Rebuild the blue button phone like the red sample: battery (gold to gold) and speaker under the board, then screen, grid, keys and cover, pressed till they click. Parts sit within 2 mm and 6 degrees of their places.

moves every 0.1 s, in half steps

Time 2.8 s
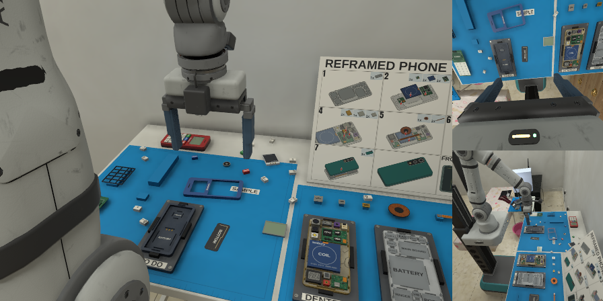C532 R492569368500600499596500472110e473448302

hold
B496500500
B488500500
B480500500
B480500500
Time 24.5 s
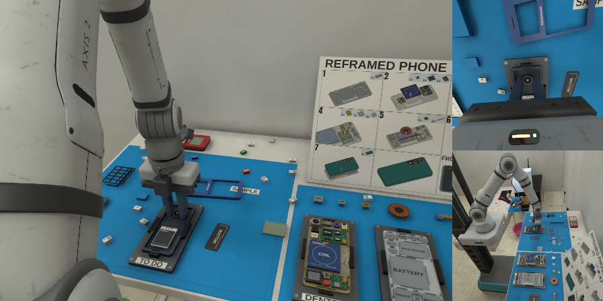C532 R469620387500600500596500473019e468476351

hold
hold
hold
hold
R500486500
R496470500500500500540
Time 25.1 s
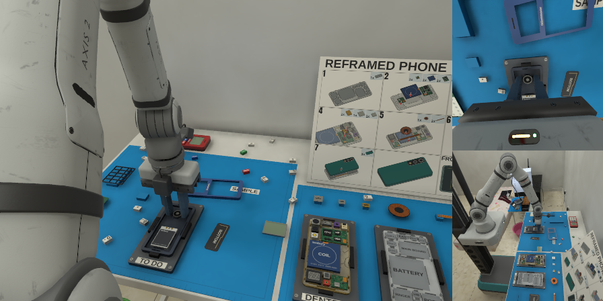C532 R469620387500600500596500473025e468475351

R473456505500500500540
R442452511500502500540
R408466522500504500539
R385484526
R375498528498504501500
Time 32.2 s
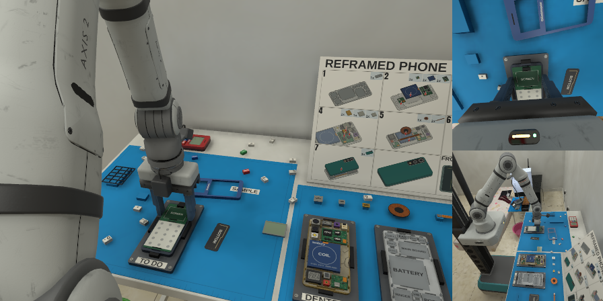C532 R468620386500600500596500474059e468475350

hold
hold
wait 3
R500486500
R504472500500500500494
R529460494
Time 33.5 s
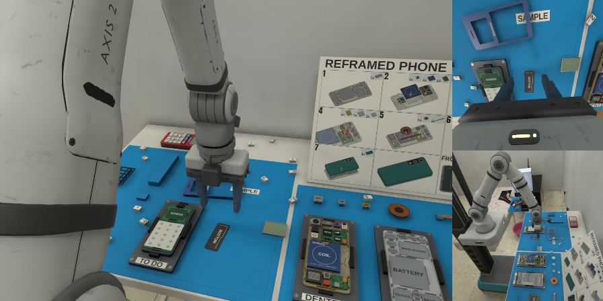C532 R493611382499600500596501473059e483469341

R624502478
R615504479501500497500
R595514484
R568524490
R536530495
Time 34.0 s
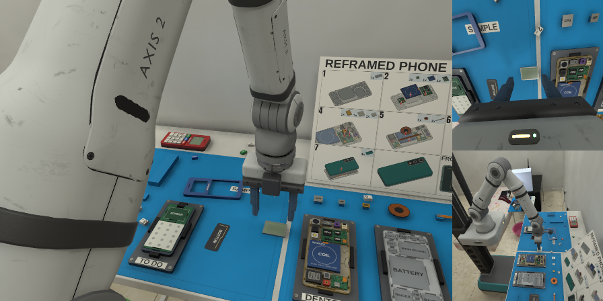C532 R519614377499600501596501473059e499472339

R515528498
R503520498
R500512500
R500508500
hold
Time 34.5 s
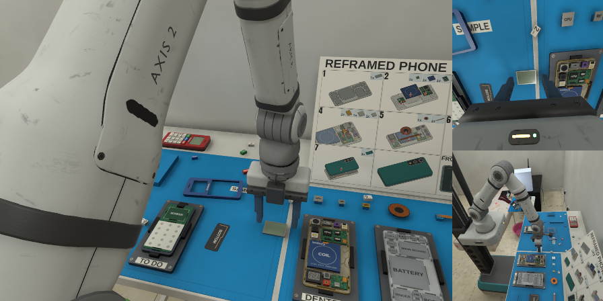C532 R521619377500600500596500473059e501476342

hold
hold
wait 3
R497506499
R495514499500502500500
R494520497
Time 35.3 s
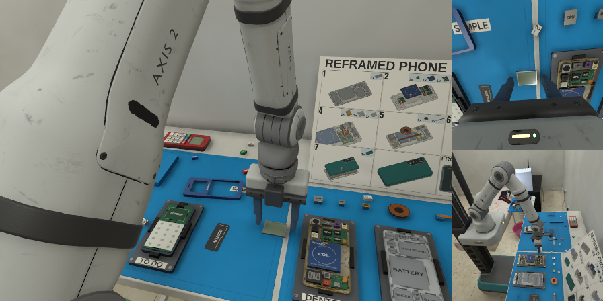C532 R520621377500600500596500472059e501477343

R496520498
R499514498
R500508500
hold
hold
R500500500500500500480
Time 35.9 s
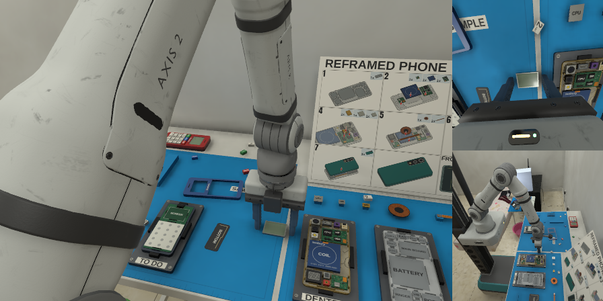C532 R520623376500600500596500472059e502479344

hold
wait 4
R500500500500500500492
hold
hold
R500486500
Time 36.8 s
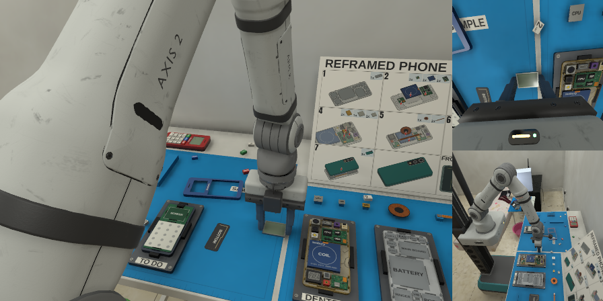C532 R520623376500600500596500472045e502479345

R497470499
R479446503
R456436508
R419450516
R388478522498498501500
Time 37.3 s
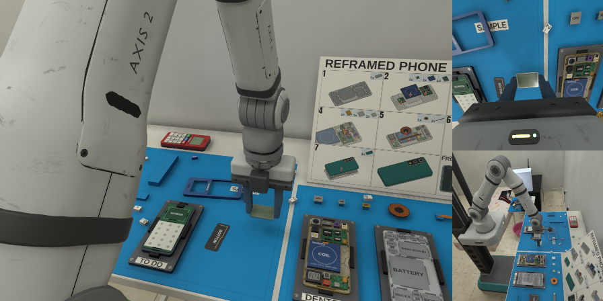C532 R511612378500600501596500472045e493470339

R371496525
R369500526
R374500523
R383502522500498500500
R403508520
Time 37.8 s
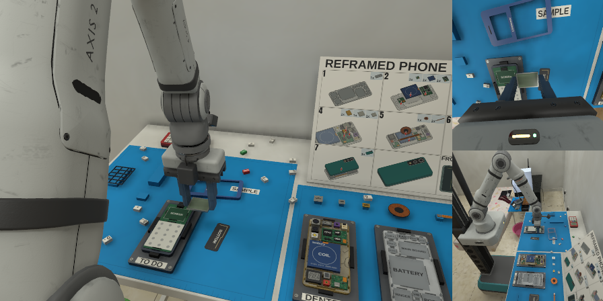C532 R479611384501600499596499473045e474469343

R425516514
R456522508
R479524503
R495520503501500502500
R498514501
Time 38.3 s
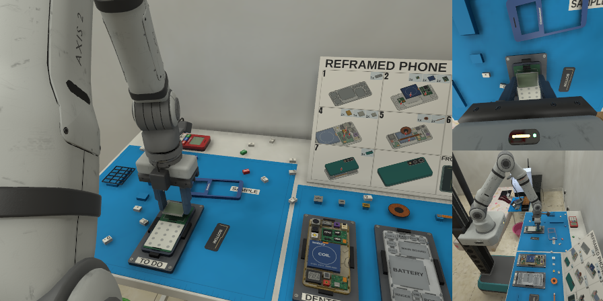C532 R469616386500600499596499474045e468473348

R500508500
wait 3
R500500500
hold
hold
R500500500502500499500
R500502500503500501500
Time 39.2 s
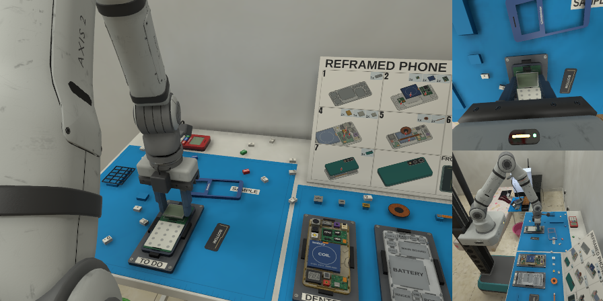C532 R469618386500600500596500474045e468474349

R500502500503500501500
R502504499
R500504500
R500504500
hold
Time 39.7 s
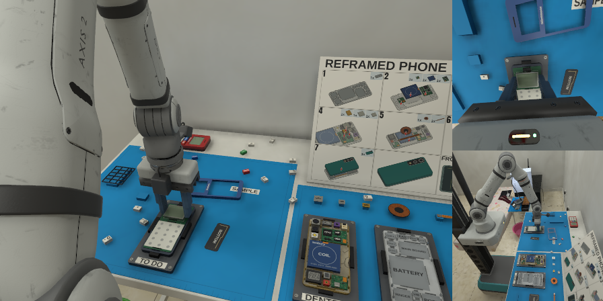C532 R469619387500600501596500474045e468474349

R500500500500500500510
R499500498500500500507
hold
hold
hold
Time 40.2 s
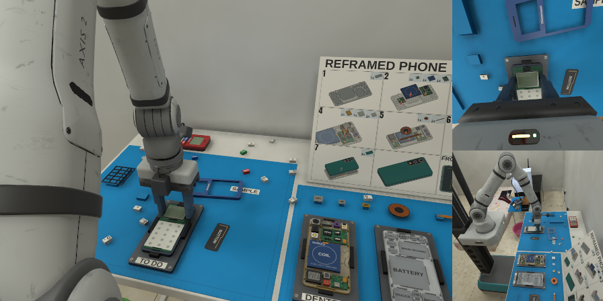C532 R468619386500600501596500474052e468474349

hold
R500494500
R500490500498500501500
hold
R501496502
hold
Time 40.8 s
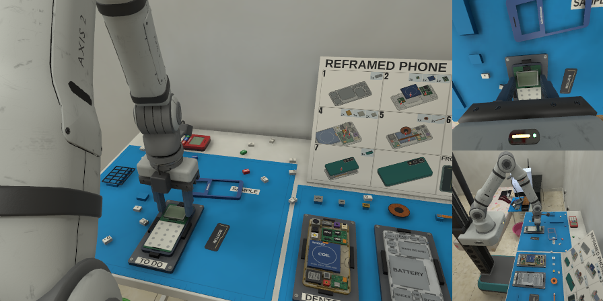C532 R468617386500600500596500474052e468474349

R500500500499500498462
hold
R500500500
hold
hold
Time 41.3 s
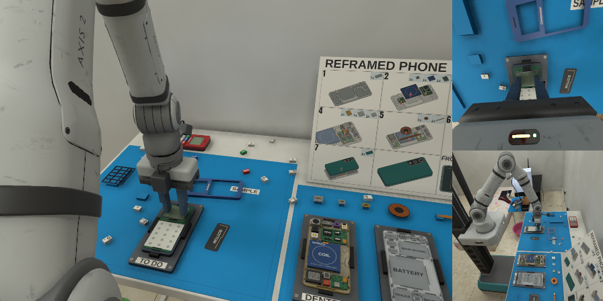C532 R469617386500600500596500474022e468474349

hold
hold
hold
R500504500
R500510500
R500516500
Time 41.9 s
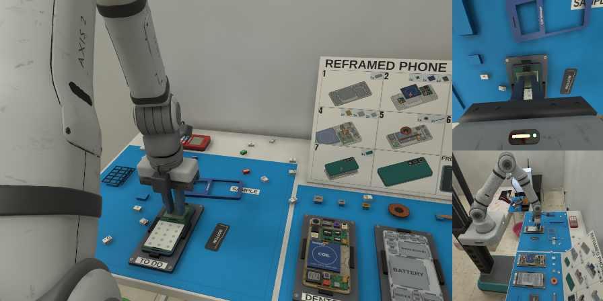C532 R469618387500600500596500474014e468474349

R500522500
R500524500
hold
hold
hold
R500512500
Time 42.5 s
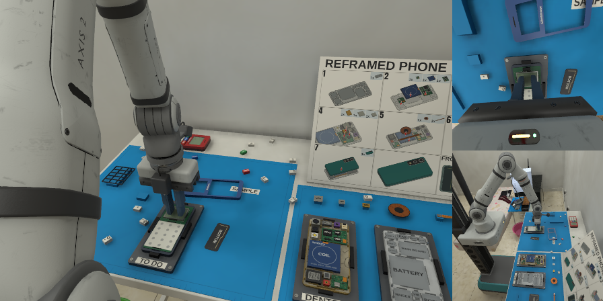C532 R469618386500600500596500474014e468474350

R497498502
R485474514
R468454528501500502540
R442458551501500502540
R422480569500500500540
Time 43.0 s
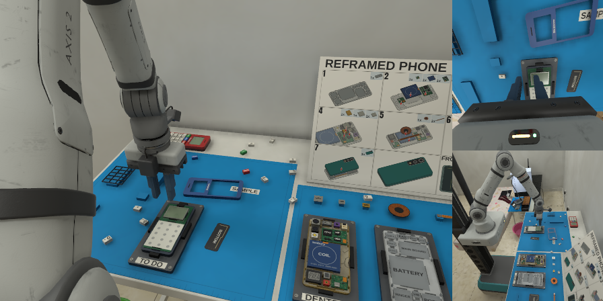C532 R462612392500600500596500474024e464472347

R411496581500500500540
R408500580500500500538
R410500579
R410500579
R415502573
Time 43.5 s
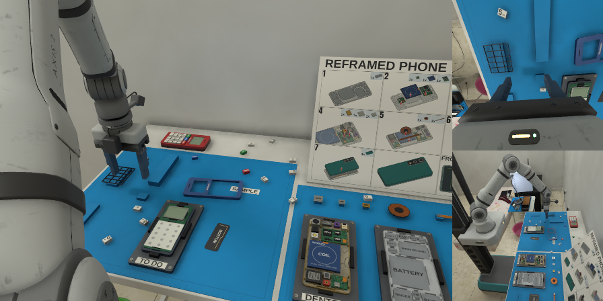C532 R439611413501600500596499474069e451481354

R426504564
R443510550
R460518538501502502500
R477520520
R491520508
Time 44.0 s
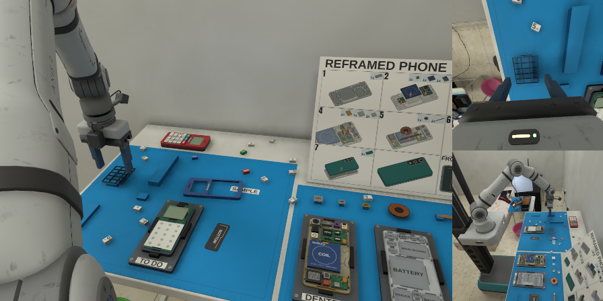C532 R426615425500600500596500473071e444491360

R498514501
R500512500
hold
R500504500
hold
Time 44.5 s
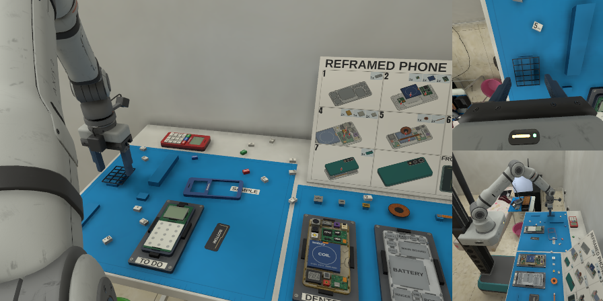C532 R426617425500600500596500473071e443493362

hold
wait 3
R500506500
R500514500
R498520501
R499520503
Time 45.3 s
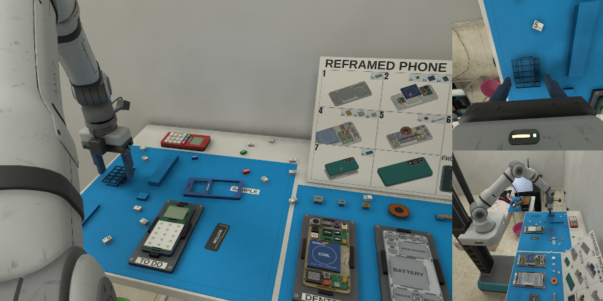C532 R426620425500600500596500473071e443494362

R500514500
R500508500
R500502500
hold
R500500500500500500482
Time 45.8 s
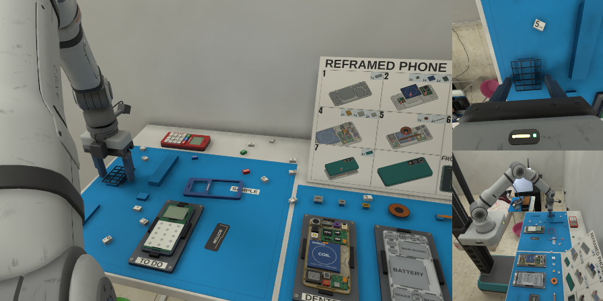C532 R426622425500600500596500473071e443496363

hold
hold
hold
hold
hold
R500486500500500500494
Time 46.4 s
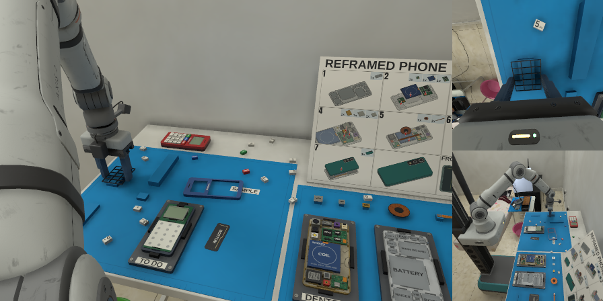C532 R426622425500600500596500473058e443496363

R502470496
R516450479
R532444456
R553458425
R568482402
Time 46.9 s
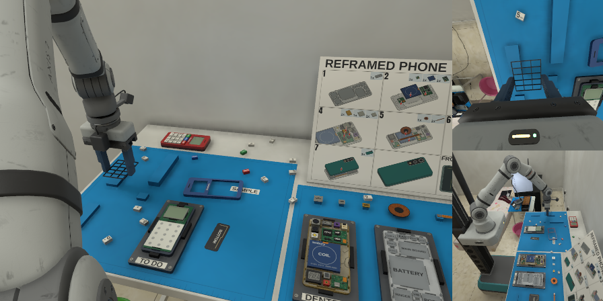C532 R433611414500600501596500473058e447484356

R576498392
R576500392497498499500
R578500391
R575500391
R574502394
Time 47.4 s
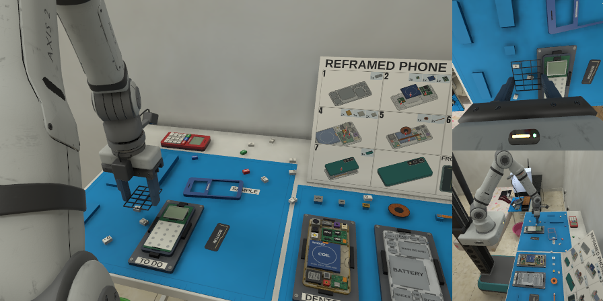C532 R453611386499600500596501474058e457471345

R569504401
R557510420499500498500
R543518440
R525524464
R511526484
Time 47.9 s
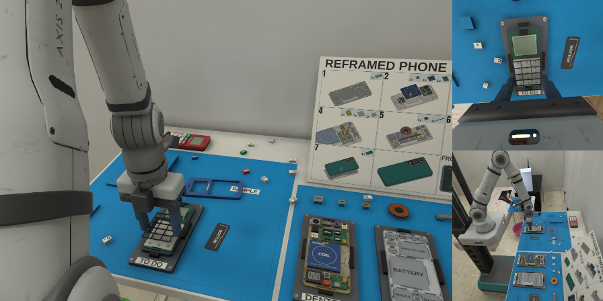C532 R464615370500600500597500474058e465467341

R502520496
R502514499
R500506500
R500504500
hold
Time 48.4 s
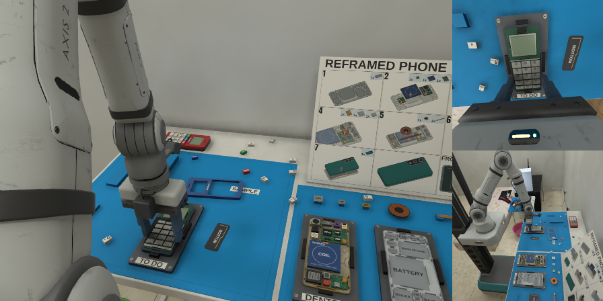C532 R464618370500600499597500474058e465470344

R500500500
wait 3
R498500501502500499500
R498502501504500500500
R498504501
R500506500
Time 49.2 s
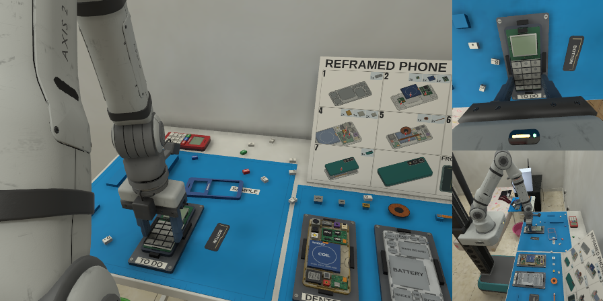C532 R464618370500600501596500474058e464470344

hold
R500504500
hold
R500502500500500500510
R500500500500500500506
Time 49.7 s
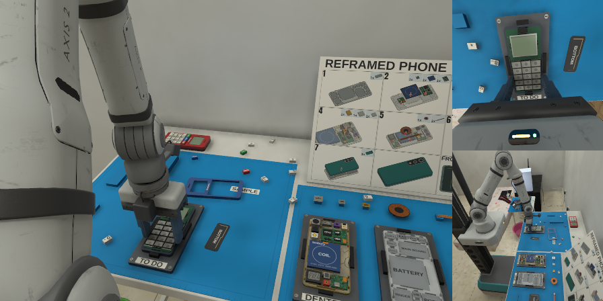C532 R464619370500600501596500474058e464470345

hold
hold
hold
hold
R501494502
R500488504498500501500
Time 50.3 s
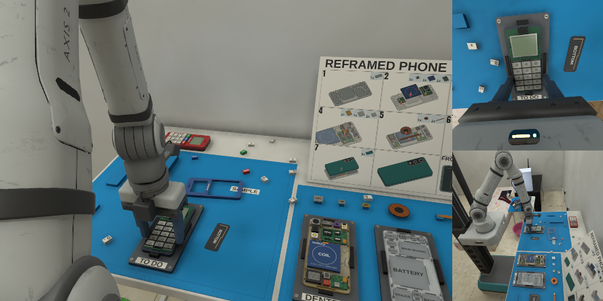C532 R464619370500600501596500474064e464470345

R502488508
R503494510
R502498508
R500500504
hold
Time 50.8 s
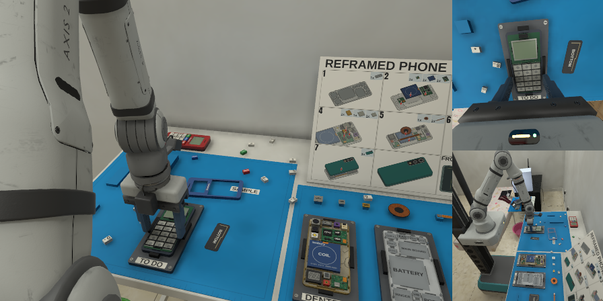C532 R464617372500600500596500474064e465470344

R500500500500500500460
R500500500500500500460
R500500500500500500460
hold
R500500500500500500460
R500500500500500500463
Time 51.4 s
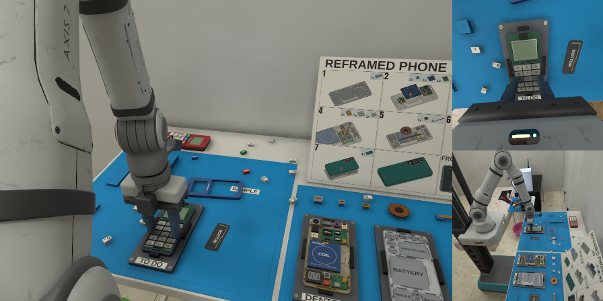C532 R464618372500600500596500474037e465470344

hold
hold
hold
hold
hold
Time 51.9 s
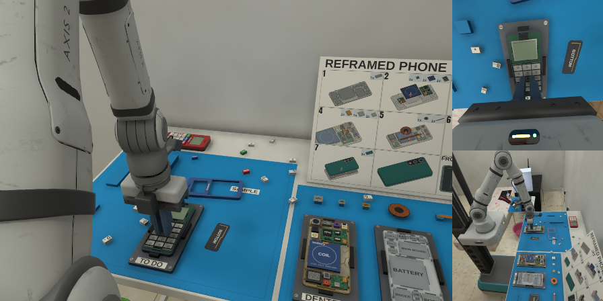C532 R464618372500600500596500474008e465470344

R499506498
R499514498
R500518500
R500520500
R500522500
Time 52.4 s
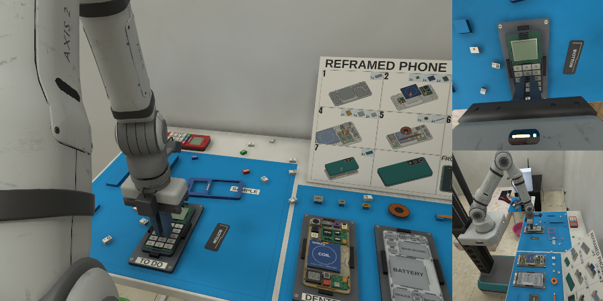C532 R464619372500600501596500474008e465471346

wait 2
R500508500
R505492501498502501500
R526470508500510500500
R550450514500524500520
R574460524500552500500
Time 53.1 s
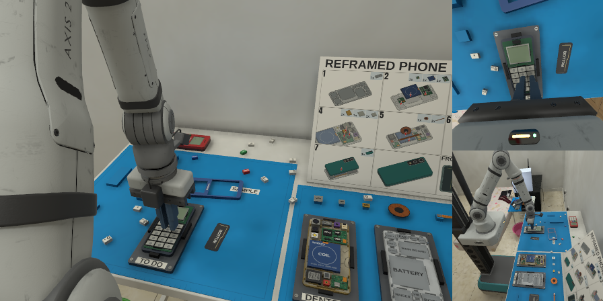C532 R469613373500600500594500466008e468467341

R589482529500578500500
R594498530500592500500
R593500528500596500500
R592500529500596500500
R592500529500596500500
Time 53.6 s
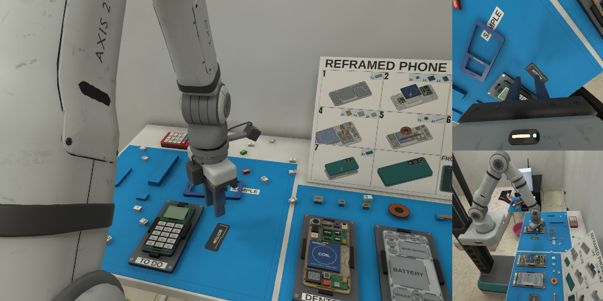C532 R492611381499600500543500410028e482469341

R592500529499596498500
R592498529499596498500
R592498529500596500500
R592500529502596499500
R591500528502592499500
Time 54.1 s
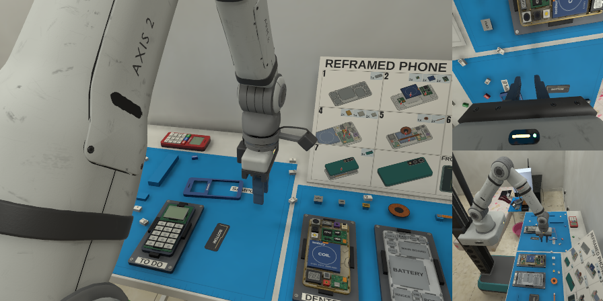C532 R516611389499600500460500408028e495474343

R586502528500584500500
R577508524500562500500
R563516521499538498500
R540520513501518497500
R518522508
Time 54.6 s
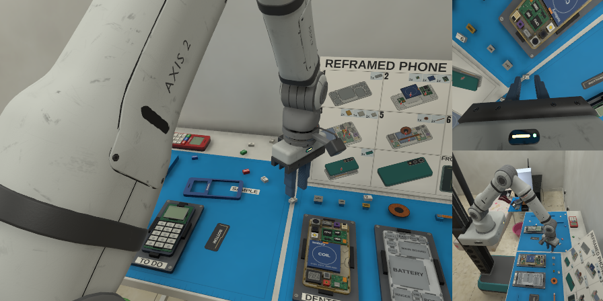C532 R534614394500600500422500438028e505481346

R505518501
R502514499
R500508500
R500504500
hold
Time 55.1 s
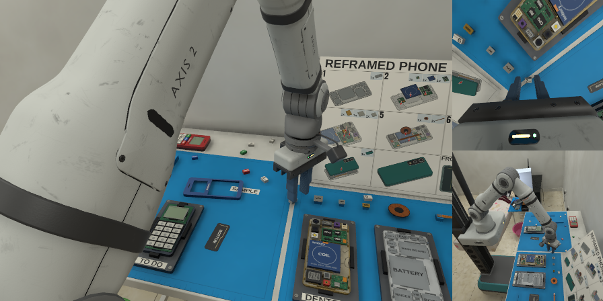C532 R535617394500600500422500438028e506484347

hold
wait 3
R496500505
R490502511500502500500
R488502512
R490502511498502501500
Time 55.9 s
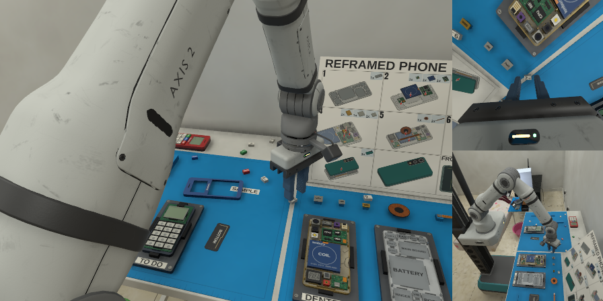C532 R533618396500600500421500439028e505484348

R494508506
R499514503
R500520500
R500520500
R500516500
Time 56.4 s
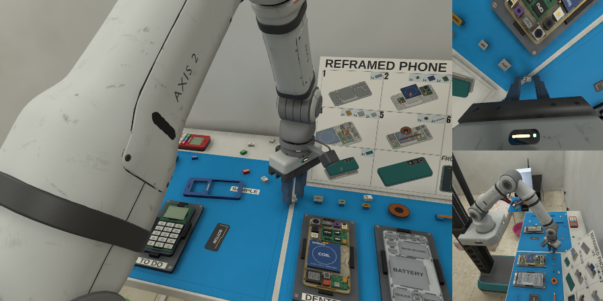C532 R532622397500600499421500439028e506487350

R500510500
hold
hold
R500498500502500499485
hold
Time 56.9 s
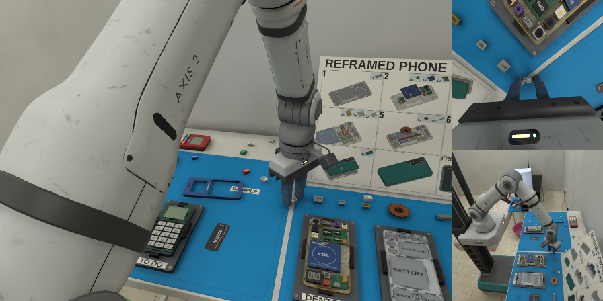C532 R533623397500600500421500439028e506488351

hold
R500500500
hold
hold
hold
R500500500500500500496
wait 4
R500486500
R497472499500498500500
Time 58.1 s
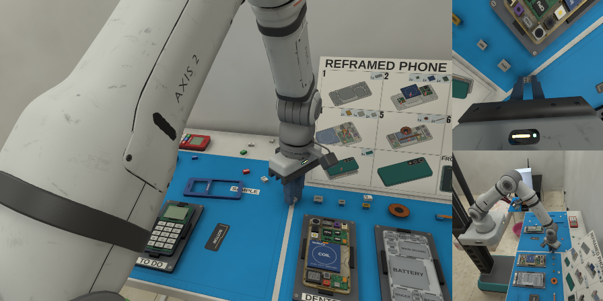C532 R533622397500600500421500439016e506487350

R482450492500484500500
R461442486498466501500
R437454479498440501500
R419478473500418500500
R411496471500406500500
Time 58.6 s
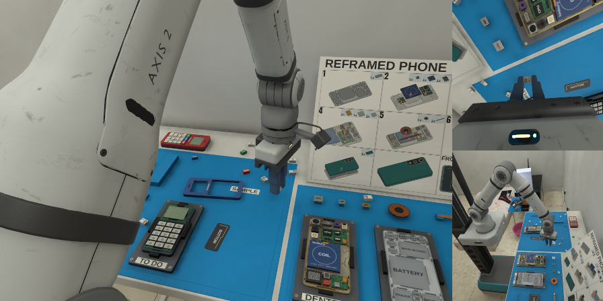C532 R521611393500600500451500413016e497477345

R411500471498406501500
R411500471498406501500
R411500471499406503500
R410500470501404502500
R410500470500404500500
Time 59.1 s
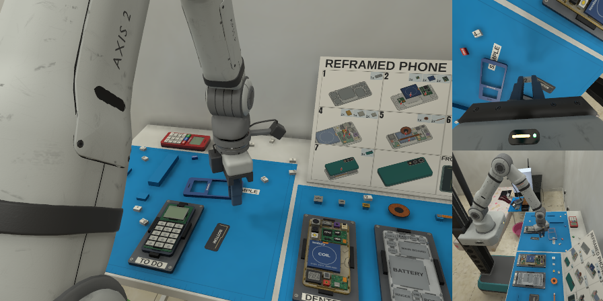C532 R498611386500600500532500405016e485471343

R411500471500406500500
R411500471498406501500
R414500472498410501500
R417500473500418500500
R425502475500440500500
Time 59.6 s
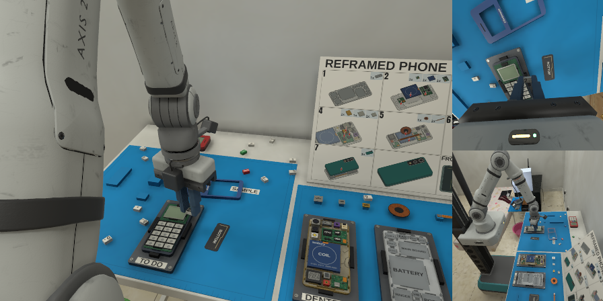C532 R476611378500600499591499458016e472467341

R437506479500464500500
R456514484498484501500
R472516491
R488514495
R497510499
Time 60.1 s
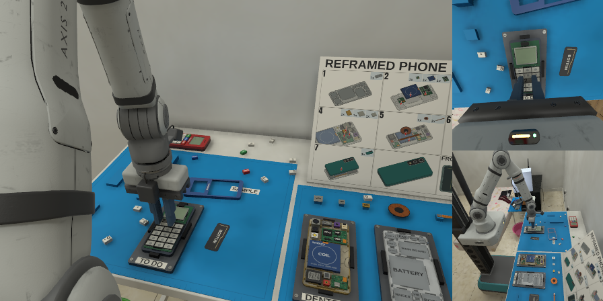C532 R465614375500600499597500474016e465468342

R500508500
hold
R500502500
hold
hold
hold
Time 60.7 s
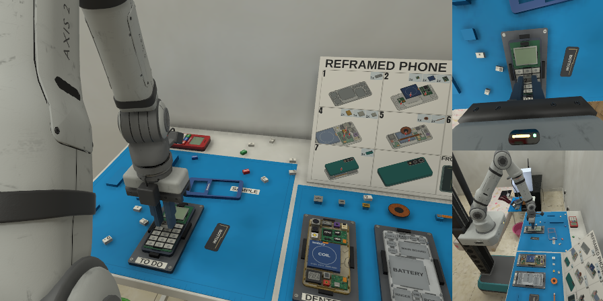C532 R465615375500600499597500474016e466469344

hold
R502500499501498502500
R502504499
R502508499
R502512499
R500512500
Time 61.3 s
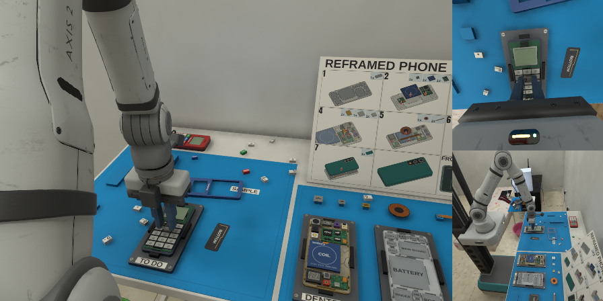C532 R465617375499600499597500475016e466470345

R500510500
hold
R500500500500500500510
R500500500500500500505
hold
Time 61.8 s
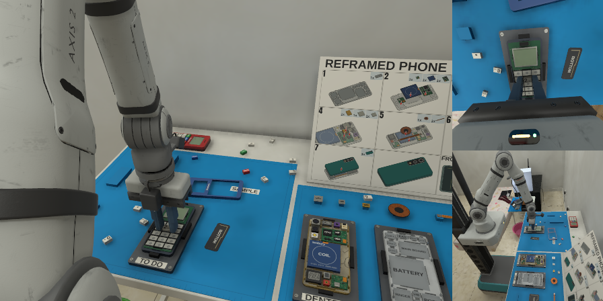C532 R465618375499600499597500475019e466471346

hold
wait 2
R500486500
R505474504
R522466529502502499500
R542468559503502498500
